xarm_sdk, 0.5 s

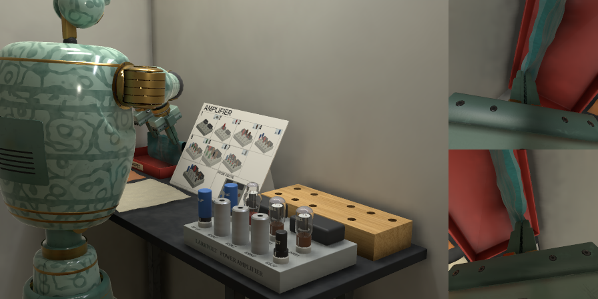R 646 29 109, 38 -17 -91, 83 -37 42, 2. L 715 157 108, 38 -18 -91, -83 36 -42, 2. Base. Camera -1262 -1157 624, 86 44 -24, 46 -89 0
right.set_servo_cartesian([646.4, 29.3, 108.6, 155.3, -0.4, 65.8])
right.set_gripper_position(14)
left.set_servo_cartesian([714.7, 157.2, 107.6, -154.9, -0.6, -113.9])
left.set_gripper_position(14)
base.move(0.0, 0.0, 0.0)

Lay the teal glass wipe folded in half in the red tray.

right.set_servo_cartesian([620.8, 40.9, 82.6, 158.8, -0.4, 65.9])
right.set_gripper_position(26)
left.set_servo_cartesian([688.4, 169.2, 81.3, -158.5, -0.7, -114.1])
left.set_gripper_position(26)
